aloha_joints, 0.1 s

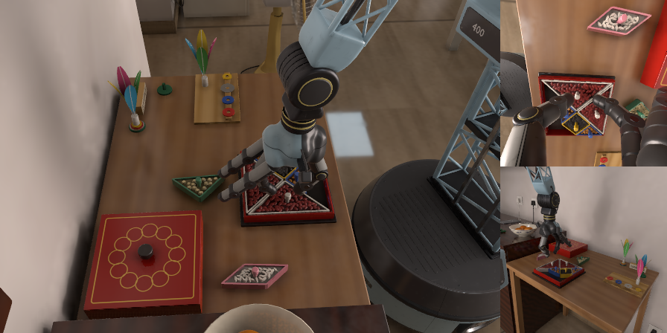R joints -16 41 -11 115 16 23 9, 661 69 101, 6 -1 -100, 96 -27 6, 32, tips 0 -29 175, 30 124 157, 0 27 178, -30 123 159. Torso joints 524. Base. Camera 924 576 818, -23 -61 -76, -94 34 0
[-0.287, 0.715, -0.201, 2.001, 0.287, 0.395, 0.151, 0.21, 0.000, -0.029, 0.175, 0.030, 0.124, 0.157, 0.000, 0.027, 0.178, -0.030, 0.123, 0.159, 0.524, 0.000, 0.000, 0.000]

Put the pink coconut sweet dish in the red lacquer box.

[-0.436, 0.777, -0.329, 1.898, 0.406, 0.487, 0.484, 0.21, 0.000, -0.029, 0.176, 0.030, 0.125, 0.157, 0.000, 0.027, 0.178, -0.030, 0.125, 0.157, 0.524, 0.000, 0.000, 0.000]
